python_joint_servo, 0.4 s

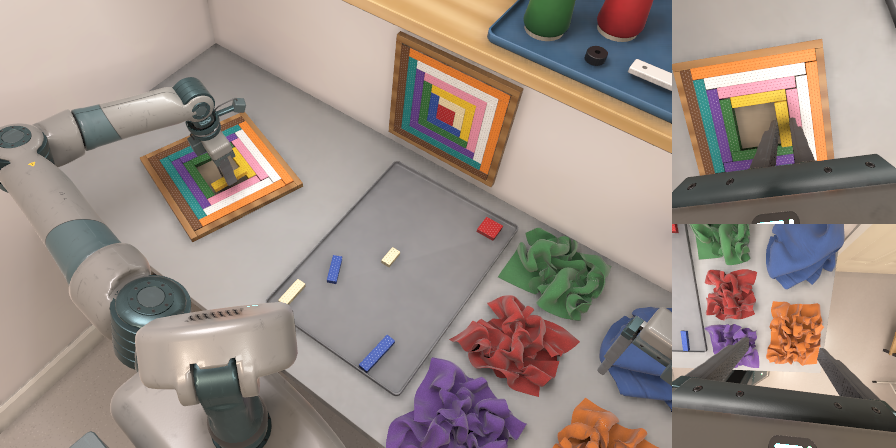R joints 109 58 -86 112 -73 104 -124, 520 -333 282, 0 0 -100, 0 -100 0, 128. L joints 74 90 -83 103 88 -73 1, 470 615 49, 14 -3 -99, -22 -98 0, 21. Torso joints 630. Camera -31 -240 1172, 42 41 -81, 70 -72 -1
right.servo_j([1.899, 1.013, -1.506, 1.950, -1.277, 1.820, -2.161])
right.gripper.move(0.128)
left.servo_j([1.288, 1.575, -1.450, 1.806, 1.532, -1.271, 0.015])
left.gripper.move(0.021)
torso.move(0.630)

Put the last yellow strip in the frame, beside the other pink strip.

left.servo_j([1.269, 1.569, -1.462, 1.800, 1.523, -1.256, 0.017])
left.gripper.move(0.000)
